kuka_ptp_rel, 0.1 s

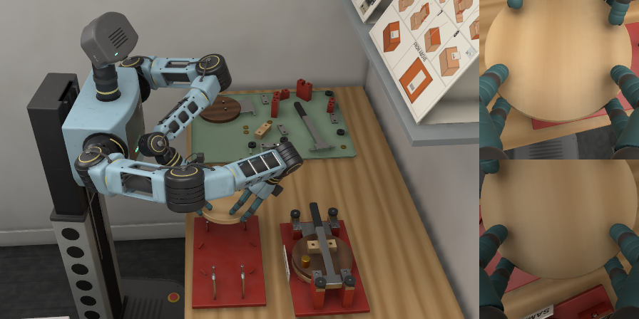R joints 105 31 -112 79 -48 95 149, 442 -135 164, -50 15 -86, 28 96 1, 96, tips 19 -56 131, 19 56 131, -19 56 131, -19 -56 131. L joints 104 -10 -98 116 62 -96 -149, 333 -115 164, 66 -6 -75, -10 -99 0, 96, tips 19 56 131, 19 -56 131, -19 -59 131, -19 57 131. Torso joints 731. Base. Camera 507 -1337 1282, -5 78 -63, 100 6 0

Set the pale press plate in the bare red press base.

R: PTP_REL {A1 -0.01, A2 -0.12, A3 0.01, A4 -0.08, A5 0.02, A6 0.01, A7 0.05}
R: GRIP(96.2)
L: PTP_REL {A1 0.00, A2 0.13, A3 -0.01, A4 0.14, A5 -0.03, A6 0.02, A7 0.03}
L: GRIP(96.5)
SET_base({forward 0.9, left -4.0, turn_left -0.14})
